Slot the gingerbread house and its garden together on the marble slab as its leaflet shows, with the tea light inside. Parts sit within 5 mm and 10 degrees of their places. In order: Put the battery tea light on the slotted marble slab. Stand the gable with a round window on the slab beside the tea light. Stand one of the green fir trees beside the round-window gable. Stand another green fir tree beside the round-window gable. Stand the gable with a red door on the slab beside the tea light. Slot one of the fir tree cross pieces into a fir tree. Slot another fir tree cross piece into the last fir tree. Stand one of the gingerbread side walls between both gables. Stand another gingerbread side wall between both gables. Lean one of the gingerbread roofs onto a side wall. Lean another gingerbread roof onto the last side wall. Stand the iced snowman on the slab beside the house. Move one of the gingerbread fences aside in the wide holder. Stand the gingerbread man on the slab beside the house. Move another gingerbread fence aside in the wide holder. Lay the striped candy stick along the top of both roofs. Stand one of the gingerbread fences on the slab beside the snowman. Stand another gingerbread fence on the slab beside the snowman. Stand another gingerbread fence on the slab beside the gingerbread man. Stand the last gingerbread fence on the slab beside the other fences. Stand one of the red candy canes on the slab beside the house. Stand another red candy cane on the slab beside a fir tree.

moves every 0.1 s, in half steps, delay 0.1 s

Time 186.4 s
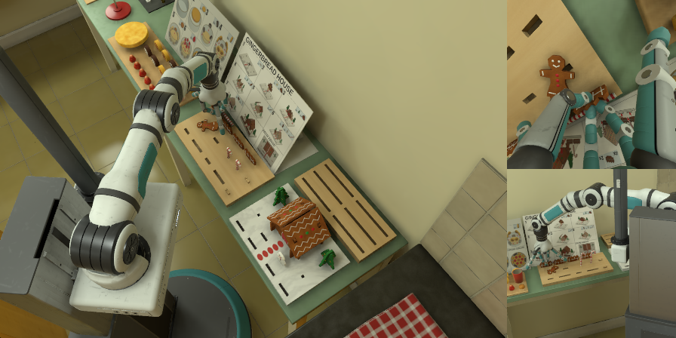C560 R447833506500600500584500554004t500489646i607466635m506507647r494507647l391465633e427720418

R499488496i495501504l507502505
R500478496l506502505
R501462492t500511494i496501503l506502504
R500448484l506502504
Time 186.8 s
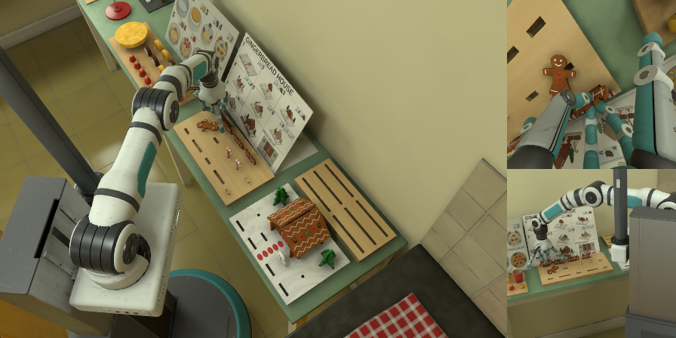C560 R447830505500600500584500554004t500489646i602467638m506508646r494508646l398467639e427718418

R500432466
R503428444r507491494l504501502
R506436418
R506454400l503501501
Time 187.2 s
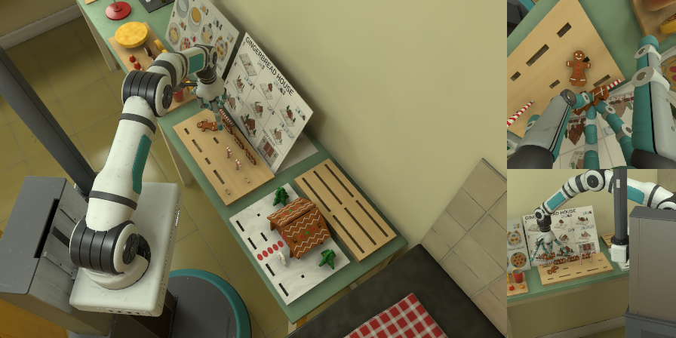C560 R448816497500600501584500554004t500490646i600467640m506508646r494508646l404469642e427699415

R506478390l503501502
R506498386l504501502
R506510386
R506514386
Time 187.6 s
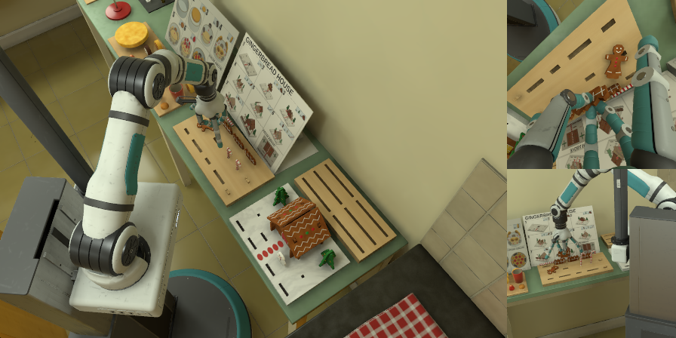C560 R449813474500600501584500554004t500490646i600467640m506508646r494508647l408470644e429679405

R506518386
R508520388m493492494l502501500
R505524396
R505532408
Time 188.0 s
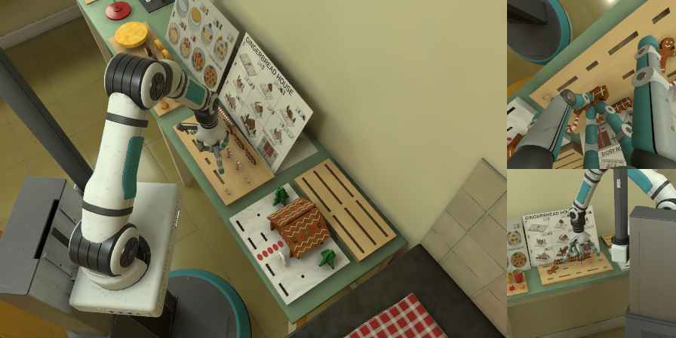C560 R451817450500600500584500554004t500490646i600467640m506508646r494508647l411471645e431669398

R502542432
R501546458
R501534478
R501518492
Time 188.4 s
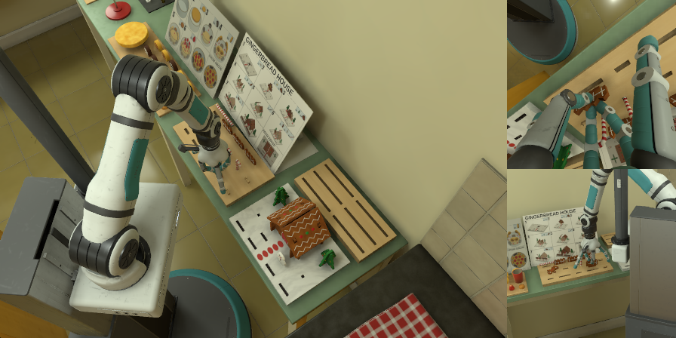C560 R451826438500600500584500554004t500490646i600467640m506508646r494508647l412471645e435670397

R499508496
R498504498
hold
hold
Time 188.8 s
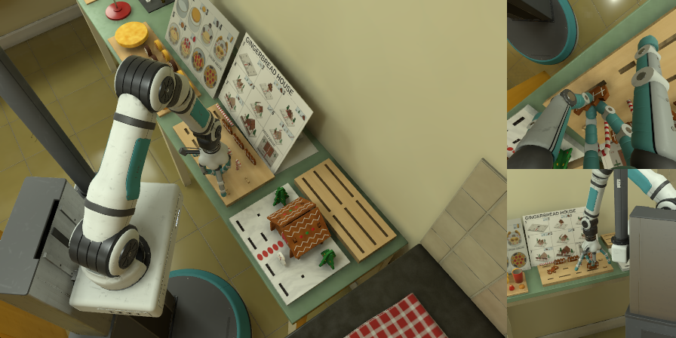C560 R451828437500600500584500554004t500490646i600467640m506508646r494508647l412471645e435672398

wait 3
R500500500
R500504500
R500506498
R500508498t500512493m494493495
R500506498
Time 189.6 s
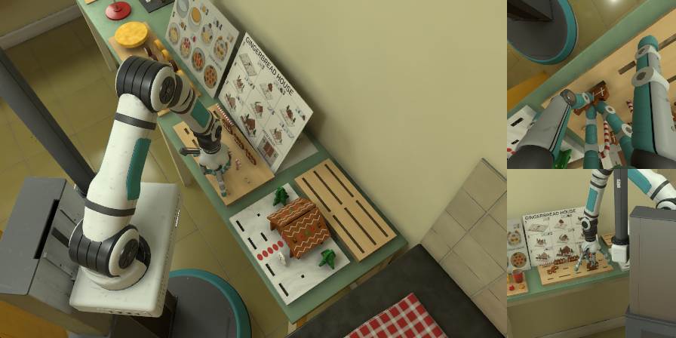C560 R452829437500600500584500554004t500490646i600467640m506508646r494508647l412471645e436673399

R498506498
R498506498
R498508498
R498506500500500498500
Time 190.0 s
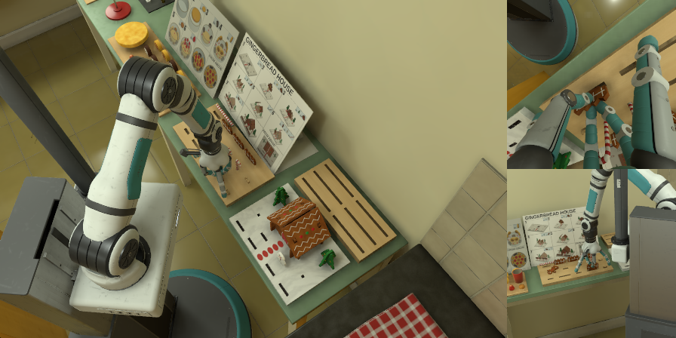C560 R452831437500600500584500554004t500490646i600467640m506508647r494508647l412471645e436675400

R498506500498500498500
hold
hold
hold
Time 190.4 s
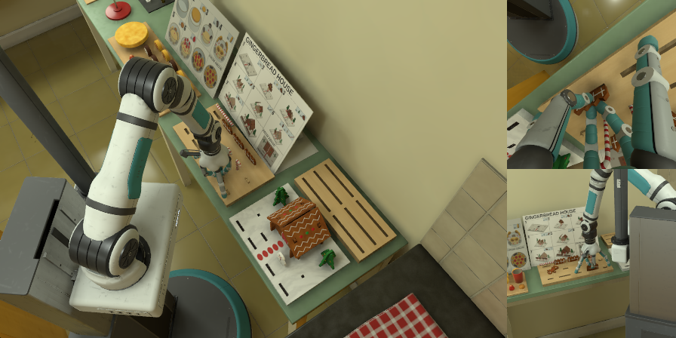C560 R451833438501600499584500554004t500490646i600467640m506508647r494508647l412471645e436676401

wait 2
Rt500506497m497496498r504496497
Rt500501500m500499500r500499500
Rt500499500m500501500r499500500
Rr499500499
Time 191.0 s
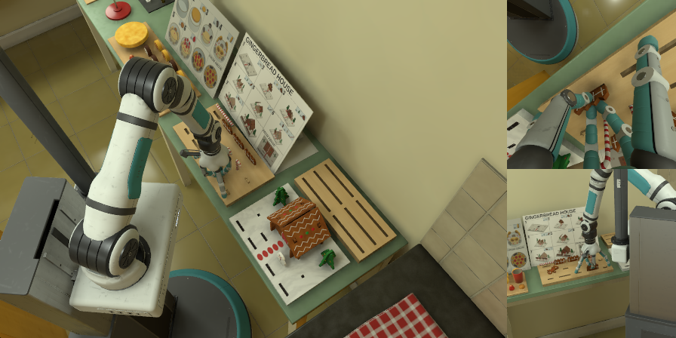C560 R451832438501600499584500554006t500489647i600467640m507509647r493509647l412471645e436676401

Rt500499499m500501499r500501499
Ri501500499m501501499r499501499l498499499
Rt500497500i502499498m502503500r498503500l496499498
hold
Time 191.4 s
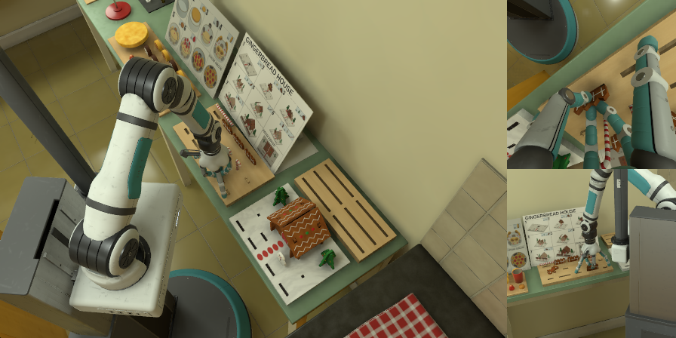C560 R451832438501600499584500554009t500487646i599468641m508510646r492510646l411471644e436676401

Ri505498496l492497496
Ri508498494r500501500l489496494
Ri514496489l485495491
Ri512496490
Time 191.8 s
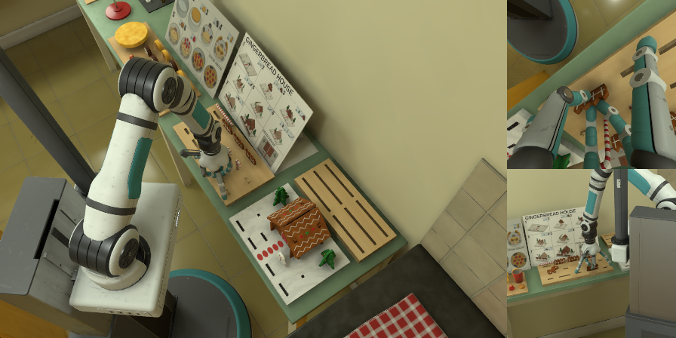C560 R451832438501600499584500554014t500485646i602467638m509512647r491512647l398467638e436676401

Ri508497494l490497492
Ri504499497
Ri504499496
Ri504499496l498499498
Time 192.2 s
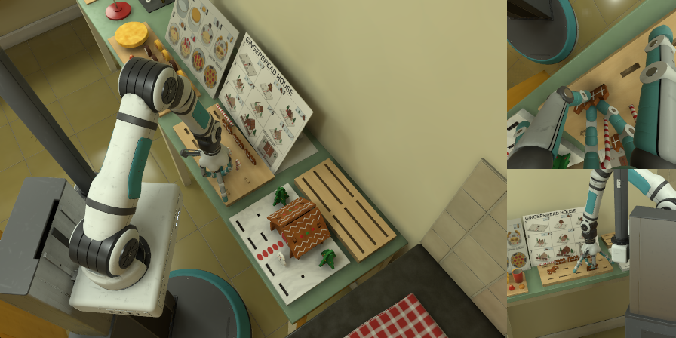C560 R451832438501600499584500554014t500485646i609464632m509512647r491512647l389464631e436676401

R500496498
R500490498
R498482498l499500499
R498476498
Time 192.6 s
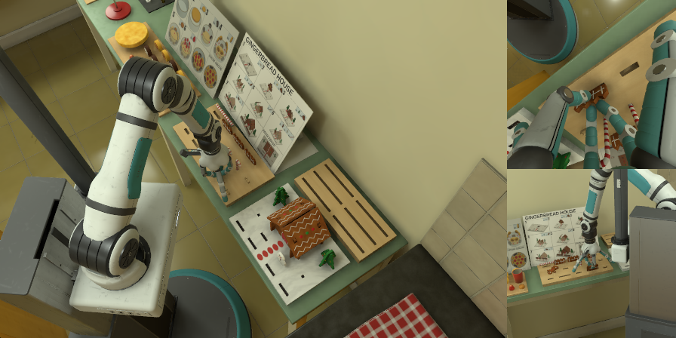C560 R452831438501600499584500554014t500485646i613463629m509512647r491512647l388463630e436675401

R498470500
R498466504500502498500t500497500m502503499r498503500
R497460512500504498500t500493500m504506499r496506500
R493458521500508500500t500490500m506508500r494508500
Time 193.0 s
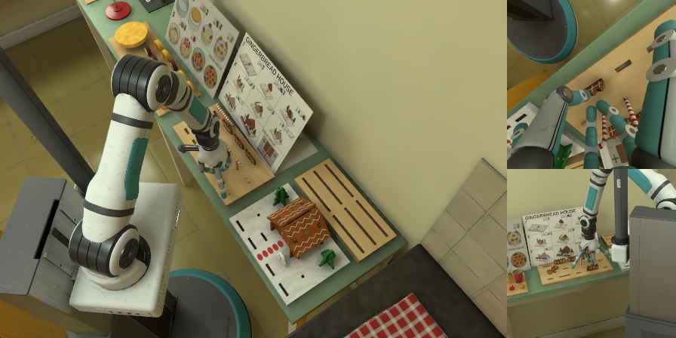C560 R451825438502600499585499553017t500483646i613463629m510513646r490513646l387464629e434671398

R492458531500512500500t500489500m507509500r493509500
R491464539500516500500t500489500m507510500r493510500
R488470547500518502500t500489500m507510500r493510500
R487478553500520502500t500489500m507510500r493510500
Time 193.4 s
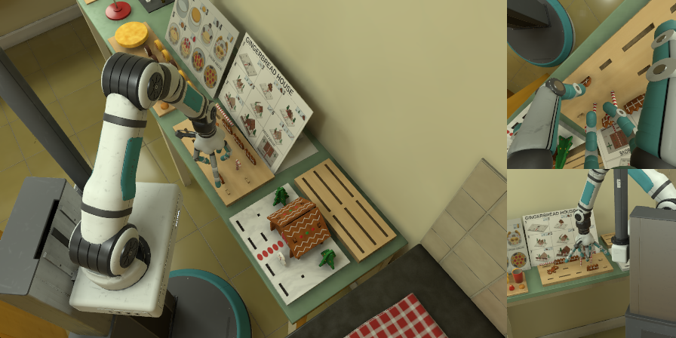C560 R450817446501600499590499544044t500469646i613463629m517524646r483524646l387464629e431667396

R485488557500522500500t500489500m507510500r493510500
R485498559502524500500t500489500m507510500r493510500
R484506561502524500500t500489500m507510500r493510500
R487514559502524500500t500490500m506509500r494509500
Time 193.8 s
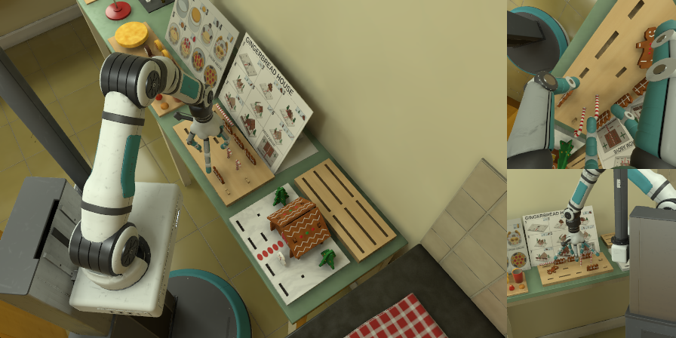C560 R446815459501600499596500528072t500455646i613463629m526536646r474536646l387464629e428670399

R487518559502522500500
R487520559502522500500
R485520559500524500500
R485522559502524500500
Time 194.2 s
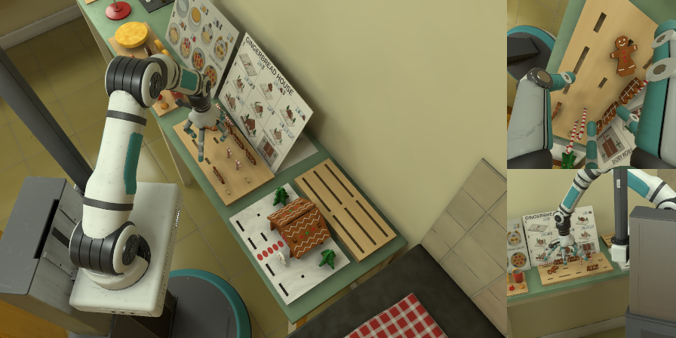C560 R444820472500600499599500511089t500448646i613463629m530543646r470542646l387464629e427679406

R485522559502522500500
R487520555502522500500
R488518551502520500500
R489516543502516500500
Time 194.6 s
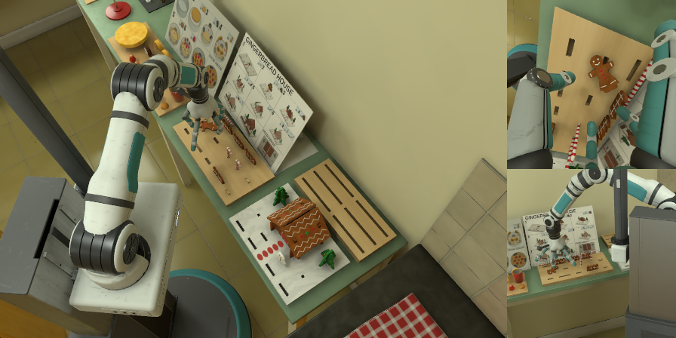C560 R440824484500600499600500494089t500447646i613463629m531543646r469543646l387464629e425689412

R492514533502514500500
R495516524502510500500
R496518516502506500500
R497514508
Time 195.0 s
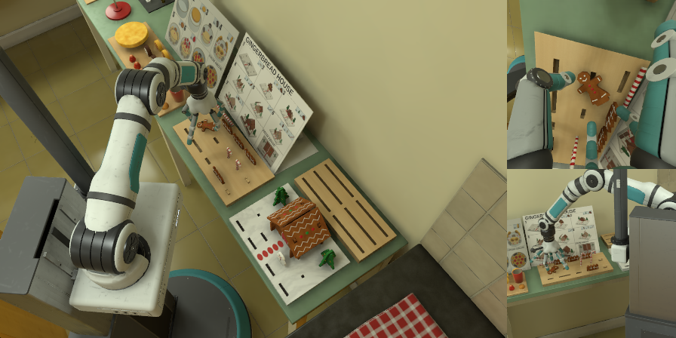C560 R439828491500600500599500485089t500447646i613463629m531543646r469543646l387464629e424698415

R498508502500502500500
R500502500
hold
hold
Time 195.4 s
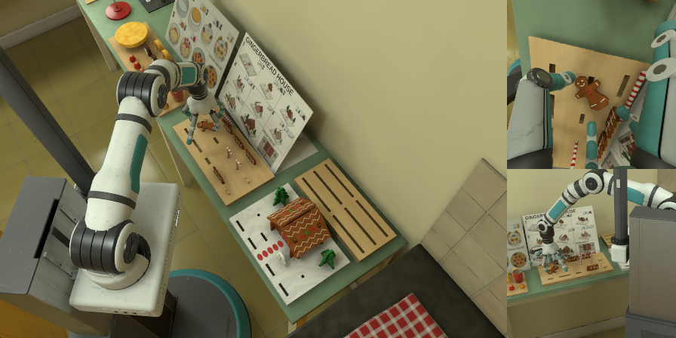C560 R439830493500600500599500484089t500447646i613463629m531543646r469543646l387464629e424701416

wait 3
R498504498
R498508498
R500514496
R500518496
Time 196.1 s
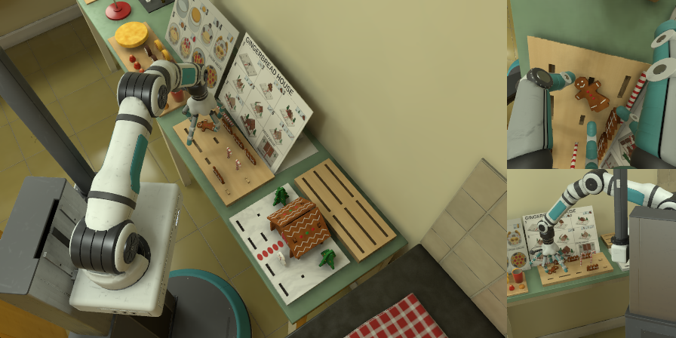C560 R438831492500600500599500484089t500447646i613463629m531543646r469543646l387464629e424702416

R500518498502498500500
R498514498
R498508498
R500504498
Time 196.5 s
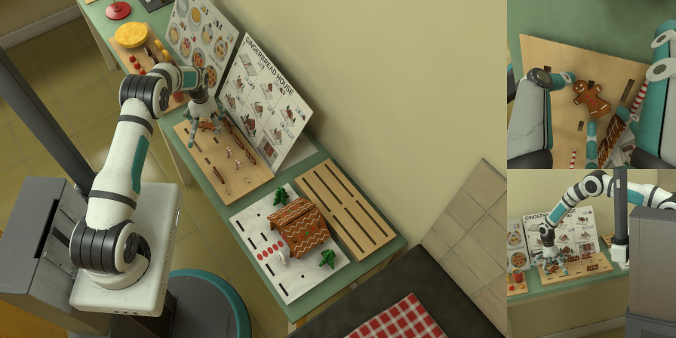C560 R438835492500600500599500485089t500447646i613463629m531543646r469543646l387464629e424704417

R500500498
hold
Rt500502500m500499500r501499500
Rt500505500m497496500r503496500
Rt500508500m495493500r505493500
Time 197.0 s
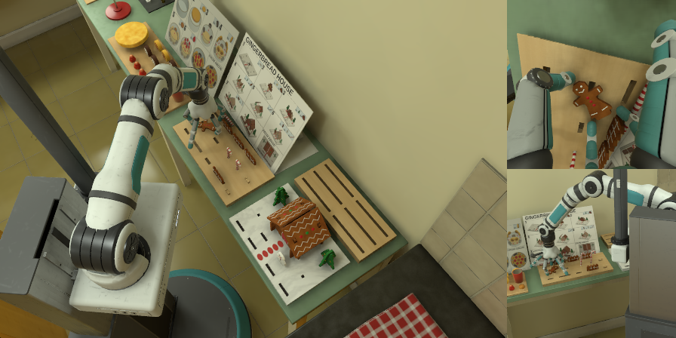C560 R438836492500600500599500485087t500449646i613463629m530542646r470542646l387464629e424705417

R500500498500500500500t500510500m494491500r506491500
Rt500511500m494491500r506490500
Rt500501500m500499500r500499500
Rt500504498i497501503m499498499r502498499l503501503
Ri495501504m498498499l505501504
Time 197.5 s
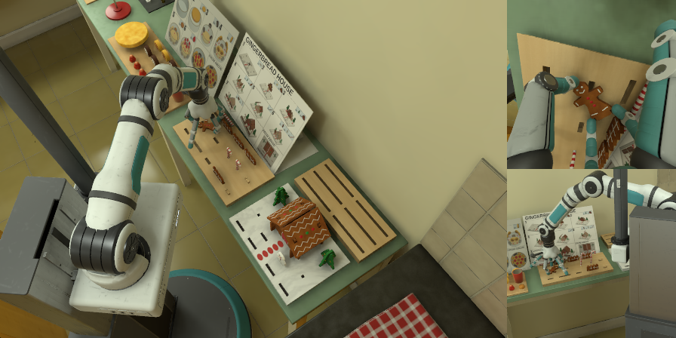C560 R439836492500600500599500485074t500456647i613463629m526536647r473536647l387464629e424705417

Rt500507498i494502505m496495499r504496499l506502505
R500496498i494502505l506502505
R499494496t500506499i495502504l505502504
R499494496500498500500i495502504m497496499l505502504
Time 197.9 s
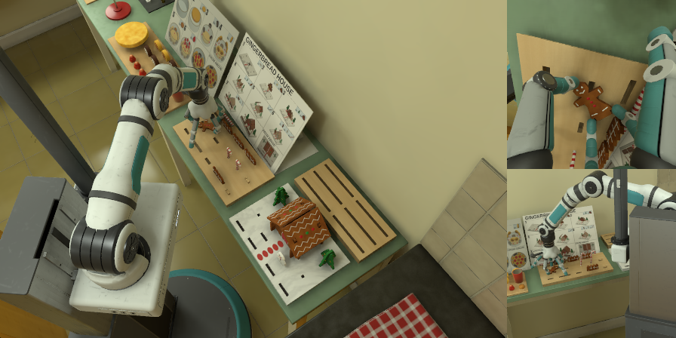C560 R438836492500600500599500485073t500457646i607465634m526536646r473537646l393465634e424705417

R497498494500496500500i495502504m497497499r503496499l505502504
R495500491500490500500t500504499i495501503m497497499r503496499l504501503
R493500489500486500500t500504499i495501503m497496499r503496499l505501503
R490500487500480500500t500505499i494502503m496496499r503496499l505501503
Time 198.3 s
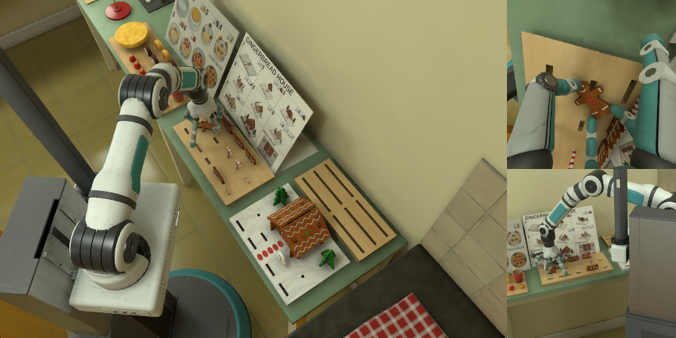C560 R438835492500600500599500489065t500461645i601467638m525533646r476533646l399467639e424704417

R486500482500476500500i495502503m496495499r503496499l505502503
R486500480500474500500t500504499i495502503l506502504
R486502480500472500500i496501503l506502503
R486502482500472500500i495501503
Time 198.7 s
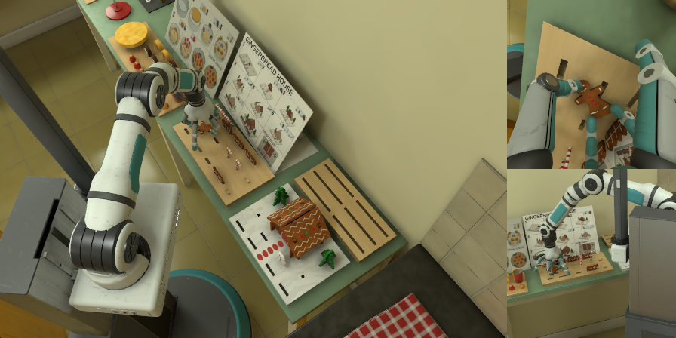C560 R436835489500600500600500505063t500463645i595469642m525533646r476532645l405469642e423701416

R486502480500472500500i496501502l503501501
R486502480500472500500l502501501
R484502480498472500500
R484502480498472500500
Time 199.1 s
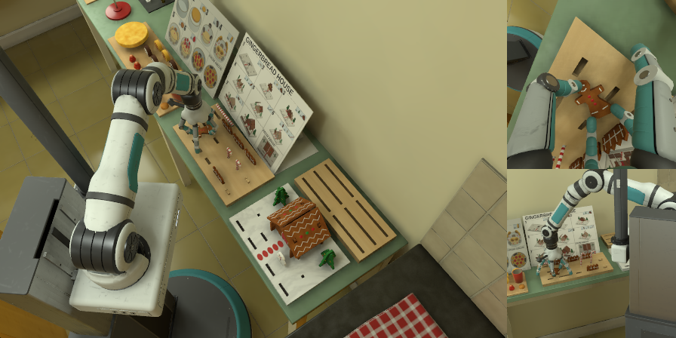C560 R433835486500600501597500525063t500463645i590470645m525533646r476533645l410471644e421698415

R486502480500470500500
R486502480500470500500
R484502480498472500500
R484502480498472500500
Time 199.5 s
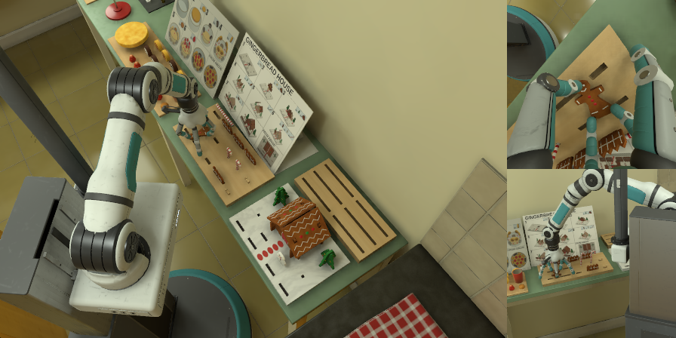C560 R430835482500600501589500545063t500463645i590471645m525533646r476533646l410471645e420695415

R486502480500472500500
R486502480500472500500
R487502478500472500500
R486502480500472500500
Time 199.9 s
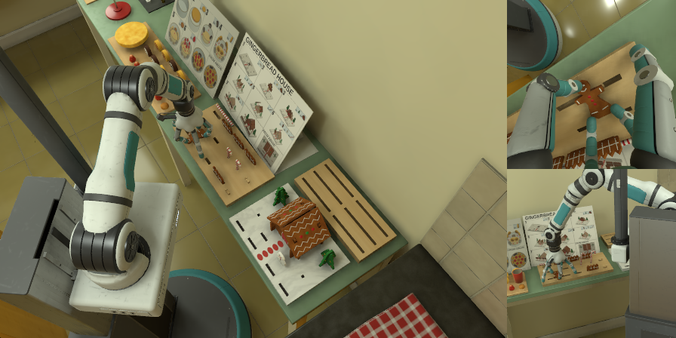C560 R427835479500600500578499562063t500463645i590471645m525533646r476533646l410471645e418693414

R486502480498472502500
R484502480498472500500
R484502480500472500500
R486502480500472500500
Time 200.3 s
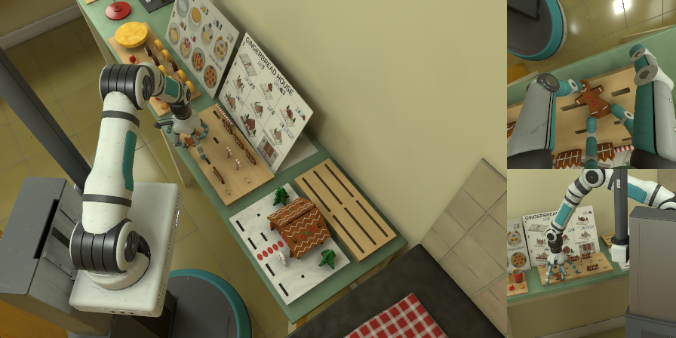C560 R424835476500600500564500577063t500463645i590471645m524533646r476533646l410471645e417691414

R488502480500474500500
R490502483500478500500
R490502485498482500500
R493502489498488500500
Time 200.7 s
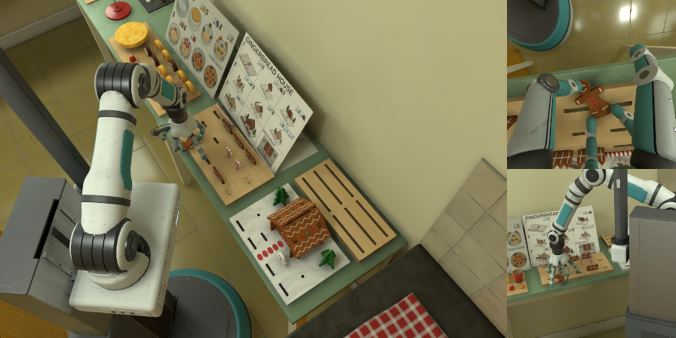C560 R422835473500600500549499587063t500463645i590471645m524533646r476533646l410471645e416689413

R495502493500492502500
R499504496
R499506496
hold
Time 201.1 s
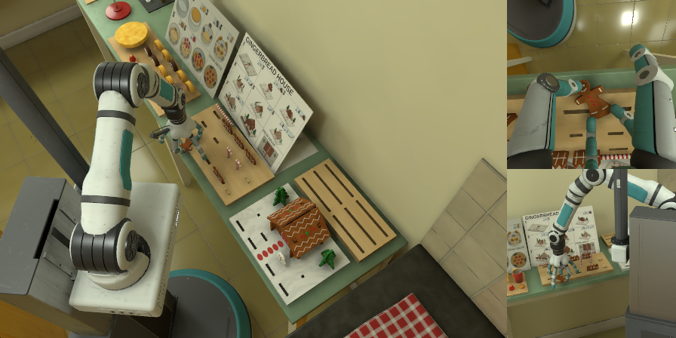C560 R421835472500600500543500590063t500463645i590471645m524533646r476532645l410471645e415689413

R499508496
hold
hold
hold
R499508494
R499508492
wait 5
R499506490
hold
R497508490
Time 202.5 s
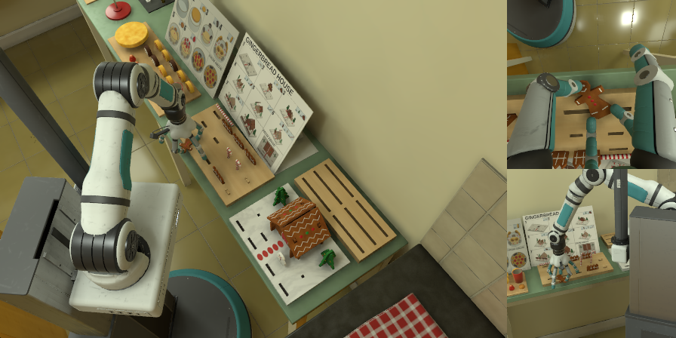C560 R421835471500600501543500590063t500463645i590471645m524534646r476533645l410471645e415688413

hold
R499506490498500500500
R499506492
hold
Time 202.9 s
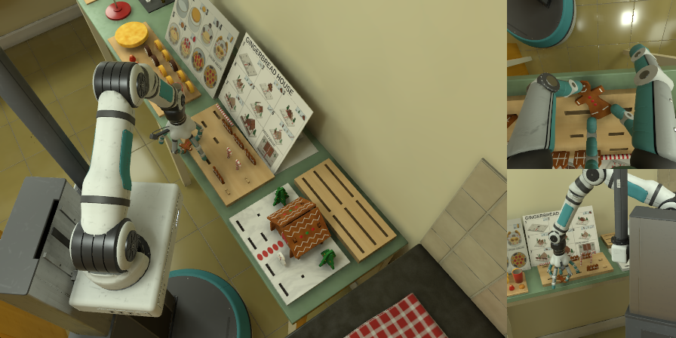C560 R421835471500600501543500590064t500464644i590471645m525534646r476533645l410471645e415688413

hold
Rt500502500i502500499m497495499r502496500l498499499
Rt500494501i511497494m500501499r499502500l489496494
Rt500486502i517495490m505507500r494507501l482494488
Rt500483502i514495491m506509500r493509501l483494488
Rt500486501i512496491m507509501r493510501l488496491
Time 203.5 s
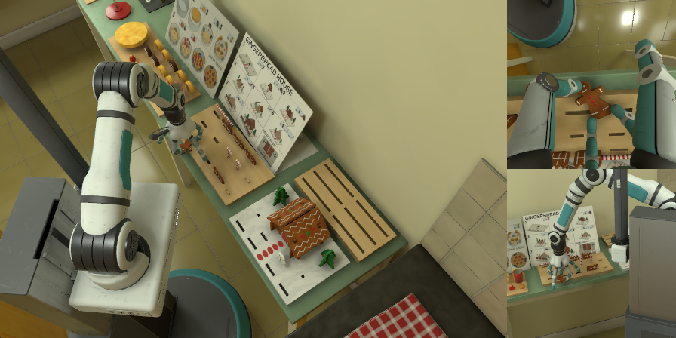C560 R420835470500600500543500590069t500459645i599468640m526535646r475535645l401468640e415688413

Rt500495500i509497492m505507500l493498494
Rm503504500l496499496
Rr498502500
R500500498i503499497m499499500
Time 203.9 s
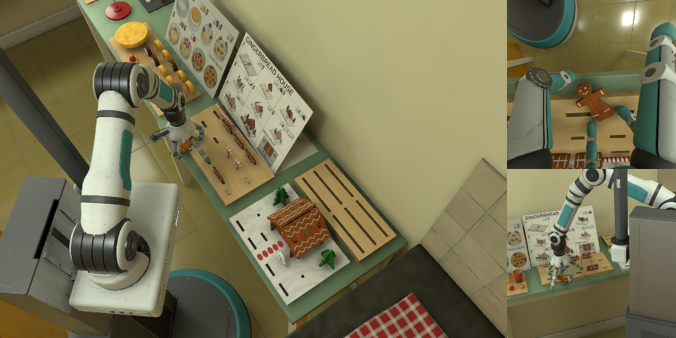C560 R420836470500600500543500590092t500446646i611464631m532544646r469543646l389464630e415689413

Rl499500500
Rl500500501
Rm499498501l500500501
Rr500501501
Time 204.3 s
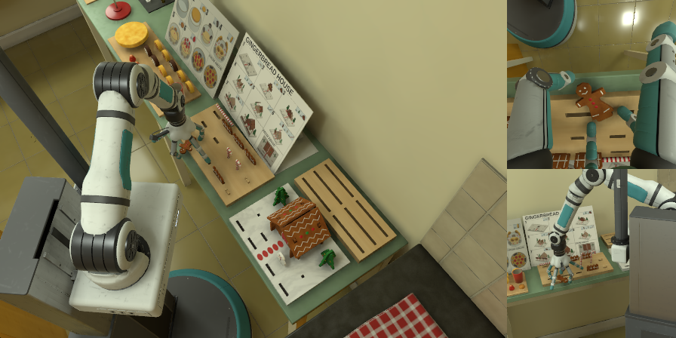C560 R420836470500600500543500590092t500447646i612464630m532544646r468544646l387463629e415689413

R500496498m498498501r500500501
R500488496r501499500l499499499
R500476498m499499500l498499498
R500466498
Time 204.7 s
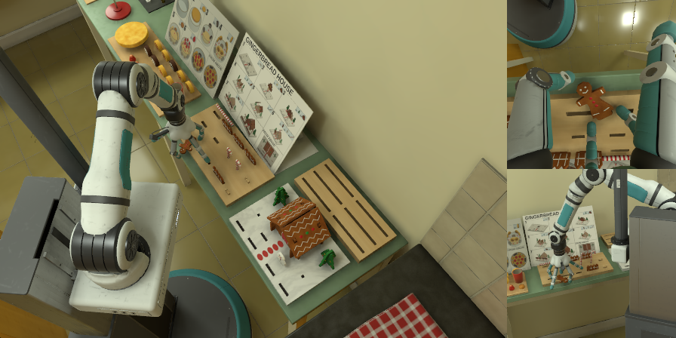C560 R420834470500600500543500590091t500447646i612464630m530542647r468544647l388464630e415688412

R500468498m501501499l499500499
R500478498
R502486500
hold
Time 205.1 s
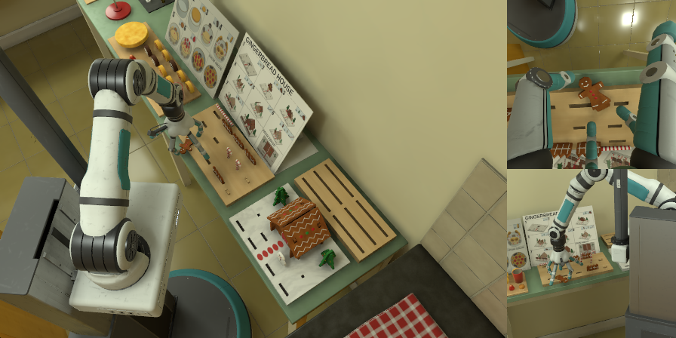C560 R420829470500600500543500590091t500447646i612464630m531543646r468543647l387463629e415683410

hold
hold
hold
R497498494500494500500t500501500i501500499m499499500r501499500
R496496487498486502500t500505500m497496500r503496500
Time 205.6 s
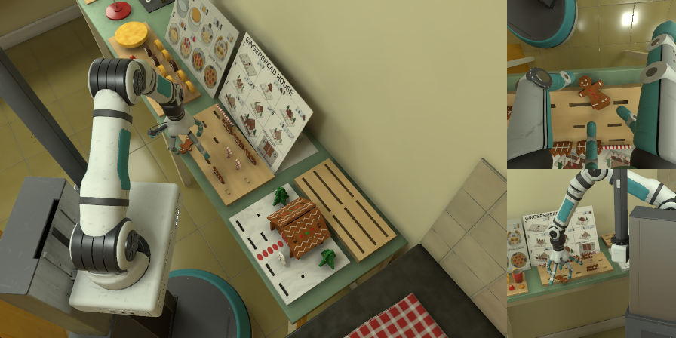C560 R420829470500600500543500591091t500447646i612464630m531543646r469543647l387463629e415683410

R493494479494474503500t500508500m495493500r505493500
R491494473492464503500t500510500m494491500r506491500
R490492465488452503500t500511500m493491500r507490500
R491490457486444502500t500511500m493491500r507490500
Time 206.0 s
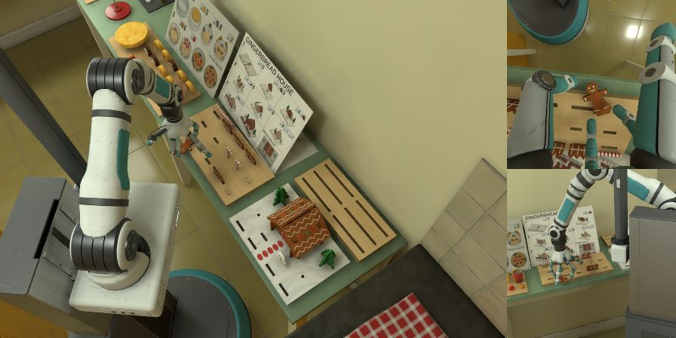C560 R419828466499600495522505597073t500456646i611464631m526536646r474536647l387463629e414682410

R495488457486440500500t500511500m493491500r507491500
R499488458484438498500t500511500m493490500r507491500
R503488458484438496500t500511500m493490500r507491500
R507488461484438496500t500511500m494491500r507491500
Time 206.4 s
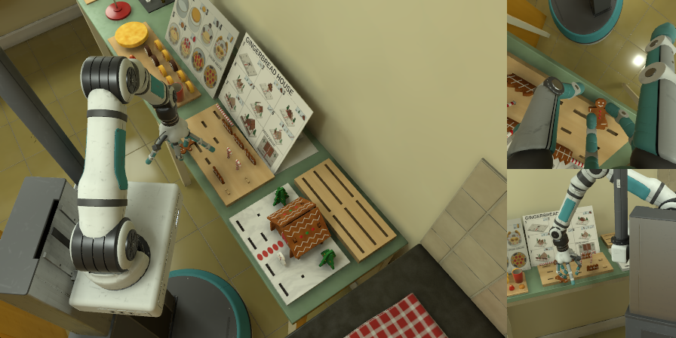C560 R418826456504599484477517596045t500470647i611464631m518525647r482525647l387463629e412680409

R510488465485440494500t500503499i501499499m498497499r502497499l501500501
R514492469487440490500t500501500i502499498m500499500r501499500l501500500
R516496472487440488500t500502500m498498500r501498500
R517498478487438488500t500503499i501500499m498498499r502497499l501500500
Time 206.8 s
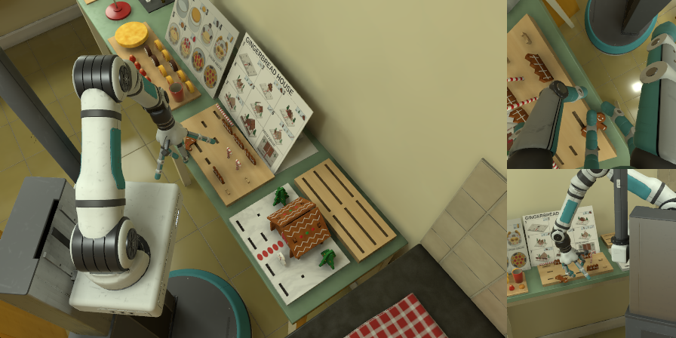C560 R421824449518596479439528574032t500476646i612463630m514520646r486520647l388464630e409678408

R518500484489438489500t500501500m499499500r501499500l499500499
R518502488492440487500r500499500
R517504494494440485500t500503499i500500499m499498499r502497499l499500500
R516502500496438485500t500500501i502499498m500499500r501499500
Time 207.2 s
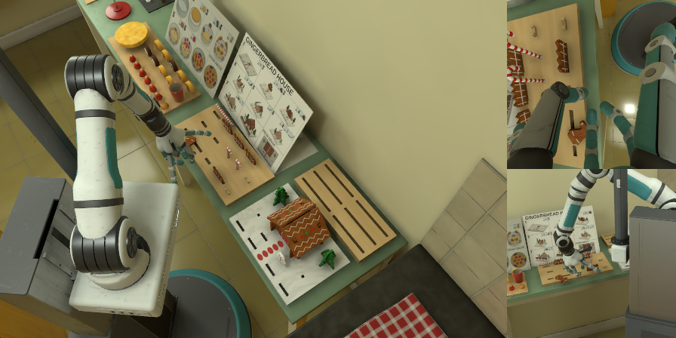C560 R425824447535592484416539538028t500478646i611464631m513518646r487518647l388463629e405677407

R512502503498438486500t500501500i502499498m499499500r501499500
R509500507500440484500t500504499i501500499m498497499r502497499l504501503
R504500513502440484500t500500501i502499498m500500501r499500500l501500500
R500500516502438484500t500499501i503499497l499500499
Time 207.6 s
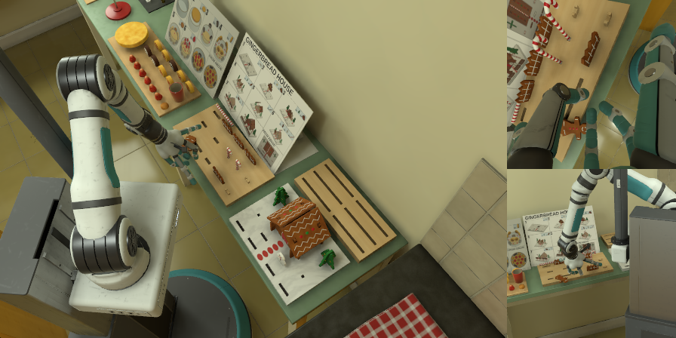C560 R428825449549587502413549497022t500481646i610464632m512516646r489515646l389464631e401676407

R494500519504438484500m501501501r499502501
R489500521506438485500t500499500
R483502522508438485500
R477504523510438487500
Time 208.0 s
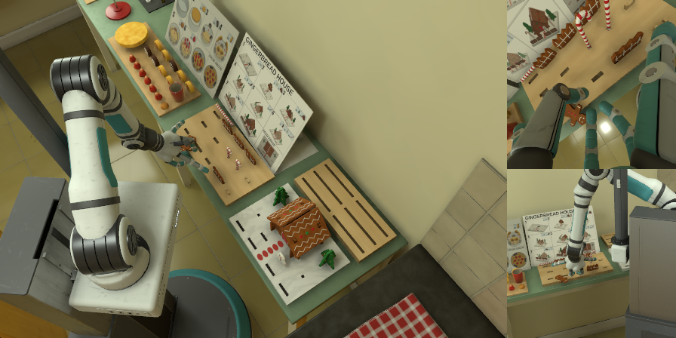C560 R426825454552581527429558461026t500479647i611464630m512517647r488517647l387464629e398676406

R471508523511442489500
R467514520511446491500
R470518514509454493500
R474520511509464495500
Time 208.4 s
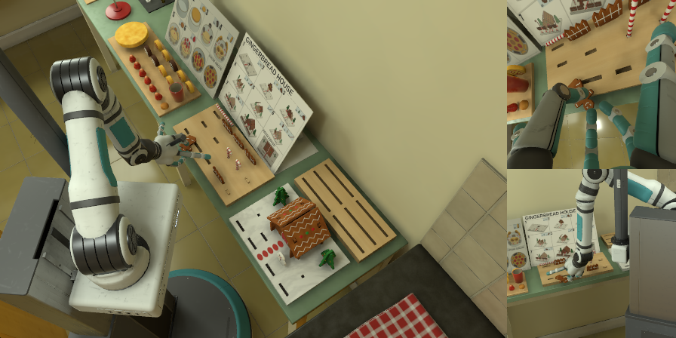C560 R419827460541575552455566441026t500479647i611464630m513517647r488517647l387464629e396679408

R483520506506474497500
R490520501504484499500
R496520500
R500516498502498500500
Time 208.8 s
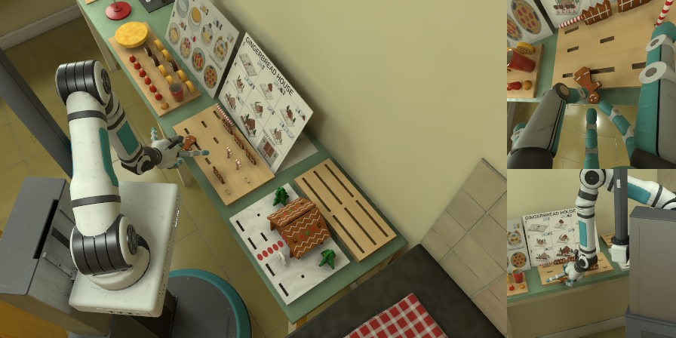C560 R415832461533572561466569436026t500479647i611464630m513517647r488517647l387464629e396685411

R500510498
R500504498
R502502498
hold
